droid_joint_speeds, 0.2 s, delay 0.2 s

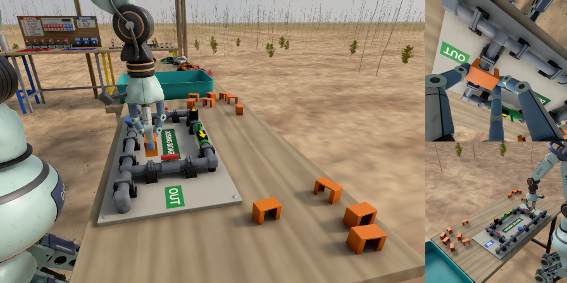R joints 19 2 135 6 34 -99, 286 -101 941, 2 1 -100, 26 97 1, 29, tips 0 -56 146, 4 4 146, -5 4 146. Torso joints 251. Base. Camera 150 -676 1197, 43 79 -43, 88 -48 -1

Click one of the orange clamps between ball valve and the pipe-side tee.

[-0.01, 0.06, 0.03, 0.01, -0.09, 0.00, 0.68, 0.000, 0.000, 0.000, 0.000, 0.000, 0.000, 0.000, 0.000, 0.000, 0.000, 0.000, 0.000, 0.00]
